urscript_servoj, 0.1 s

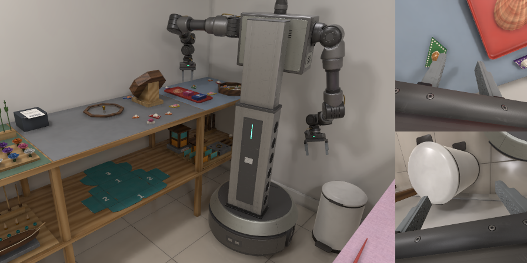R joints 0 13 -23 70 -45 -88 73, 259 -278 535, -29 -31 -90, 8 93 -35, 110. L joints 83 97 -111 94 -63 -1 124, 257 679 848, -1 0 -100, -61 79 0, 50. Torso joints 765. Base. Camera -1621 -518 1423, 79 46 -40, 52 -86 3
servoj([0.0084, 0.2268, -0.4057, 1.2236, -0.7831, -1.5360, 1.2825]) # right
rq_move(0) # right
servoj([1.4566, 1.6852, -1.9350, 1.6320, -1.0986, -0.0107, 2.1714]) # left
rq_move(139) # left
set_torso([0.765])
set_base([0.000, 0.000, 0.0000])

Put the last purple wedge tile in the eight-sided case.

servoj([0.0093, 0.2273, -0.4075, 1.2220, -0.7816, -1.5339, 1.2831]) # right
servoj([1.4590, 1.7224, -1.9959, 1.4460, -1.0449, 0.0819, 2.3083]) # left
set_base([0.000, 0.000, -0.0002])
